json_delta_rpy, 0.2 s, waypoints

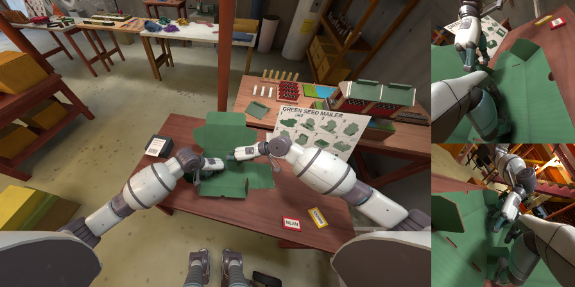R 516 -116 59, 33 19 -93, -5 98 18, 24, tips 24 27 133, 25 89 135, 9 55 93. L 451 1 -2, 1 -1 -100, -43 91 -1, 9, tips 25 -38 130, 26 -81 132, 9 -54 88. Base. Head 0 54. Camera 120 -1 744, 59 0 -81, 0 -100 0

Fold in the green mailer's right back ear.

{"right": {"position": {"x": 11.0, "y": 25.3, "z": -9.1}, "rotation": {"roll": -2.5, "pitch": 0.0, "yaw": 0.0}, "grip": 0.19, "thumb": {"thumb_x": 0.1, "thumb_y": 0.9, "thumb_z": -0.8}, "index": {"index_x": -0.3, "index_y": -0.4, "index_z": 0.0}, "middle": {"middle_x": 0.0, "middle_y": -0.1, "middle_z": -0.3}}, "left": {"position": {"x": -2.7, "y": 3.7, "z": -13.7}, "rotation": {"roll": 0.8, "pitch": 0.4, "yaw": -0.1}, "grip": 0.12, "thumb": {"thumb_x": 0.0, "thumb_y": 4.2, "thumb_z": 2.9}, "index": {"index_x": -0.8, "index_y": -1.8, "index_z": 3.2}, "middle": {"middle_x": 0.0, "middle_y": 0.0, "middle_z": -0.1}}}
